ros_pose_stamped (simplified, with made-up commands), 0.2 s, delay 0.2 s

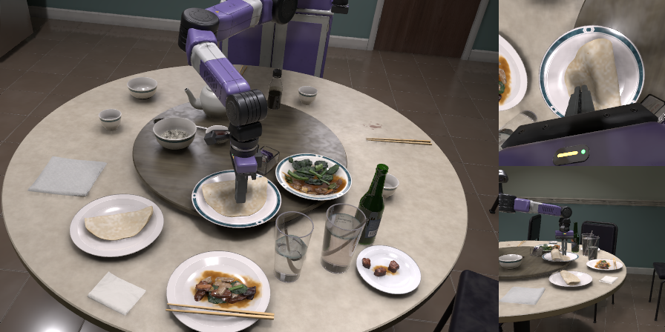R 940 -21 41, 0 0 -100, -96 -28 0, 3. Camera 1874 44 822, -81 -4 -59, -10 99 6
pose: {position: {x: 0.9399, y: -0.0215, z: 0.0406}, orientation: {x: 0.801, y: -0.599, z: -0.001, w: 0.000}}
gripper: {position: 0.0031}

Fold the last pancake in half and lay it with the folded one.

pose: {position: {x: 0.9401, y: -0.0207, z: 0.0234}, orientation: {x: 0.801, y: -0.598, z: -0.001, w: 0.000}}
gripper: {position: 0.0065}
